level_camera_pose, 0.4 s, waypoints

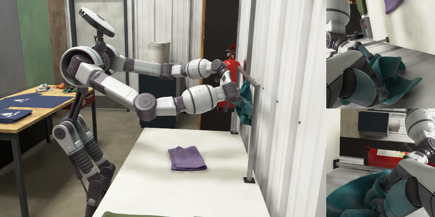R 483 417 1679, 82 47 34, -32 -12 94, 0, tips 33 53 150, 29 77 156, 6 68 153. L 502 381 1806, 83 48 -30, 43 -19 88, 0, tips 31 -58 152, 27 -74 158, 7 -53 149. Base. Camera 1502, 0 26 97, 100 0 0
R621604670582547534468488594000t500500500i500500500m500500500 L625595701583548470543481588000t500500500i500500500m500500500 B500500500

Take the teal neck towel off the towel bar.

R621605669582547532461506592000t493523489i500473490m500494497 L626599702582549471543480588000t495472484i501535486m500500499
